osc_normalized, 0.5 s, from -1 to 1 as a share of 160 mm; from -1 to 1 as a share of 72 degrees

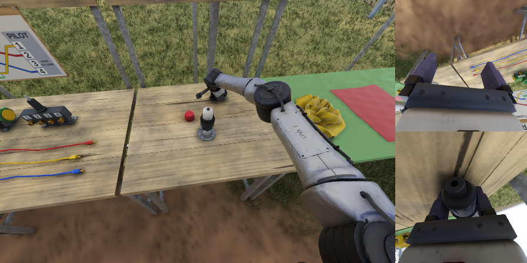R 690 -575 32, 20 -43 -88, 97 -5 25, 54. L 380 441 385, 5 -2 -100, 90 43 4, 94. Base. Head -39 53. Camera 218 -47 590, 47 -38 -79, -63 -78 0

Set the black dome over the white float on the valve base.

[-0.021, 0.032, 0.133, 0.028, -0.021, -0.007, -0.05, 0.000, 0.000, 0.000, 0.000, 0.000, 0.000, -1.00, 0.000, 0.000, 0.000, 0.000, 0.000]
